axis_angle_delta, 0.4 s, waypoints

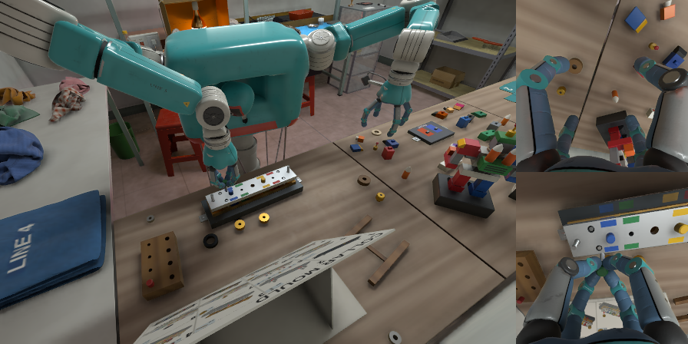R 347 -122 132, -1 -1 -100, 70 72 -1, 8, tips 0 -10 123, 10 0 123, 0 12 122, -12 0 123. L 309 379 184, -1 0 -100, -96 28 1, 94, tips 0 54 123, 54 0 123, 0 -54 123, -54 0 123. Base. Camera 803 -151 576, -71 19 -68, 29 96 -3

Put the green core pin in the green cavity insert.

right position: -2.1 4.6 -2.1; rotation: 1.00 0.09 -0.01 0.2; gripper: 0.0; thumb: 0.0 1.2 -0.7; index: -1.5 0.0 -0.9; middle: 0.0 -1.6 -1.0; ring: 1.7 0.0 -1.0
left position: 0.0 0.0 0.0; gripper: 9.4; index: 0.0 0.0 0.0; middle: 0.0 0.0 0.0; ring: 0.0 0.0 0.0
base: 0.0 0.0 0.0
